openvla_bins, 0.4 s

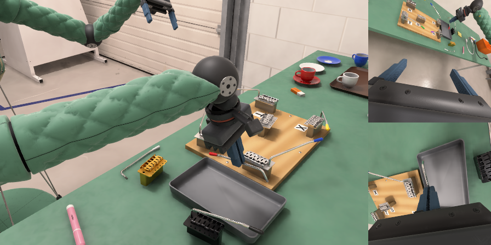R 119 81 701, 30 77 57, -65 60 -47, 4. L -80 -372 1177, 28 90 -32, -75 -1 -67, 110. Camera 529, 0 -86 -51

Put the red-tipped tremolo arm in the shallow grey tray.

128 137 132 128 128 128 0 127 128 128 128 128 128 255
